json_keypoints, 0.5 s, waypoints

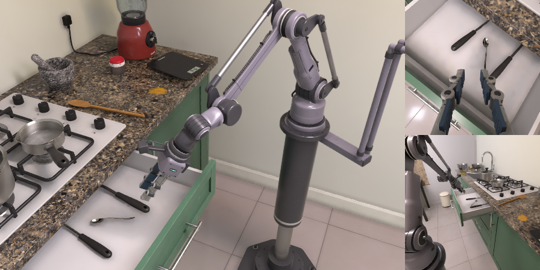R 621 -20 175, 48 -31 -82, -45 -89 8, 29. Camera 980 680 929, -49 -63 -60, -79 62 0
{"arm": {"points": [563.4, 17.5, 273.0, 631.8, 1.5, 172.7, 609.7, -41.9, 176.4]}}

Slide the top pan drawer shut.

{"arm": {"points": [500.6, 116.6, 269.9, 569.2, 96.8, 170.4, 560.7, 51.0, 185.8]}}
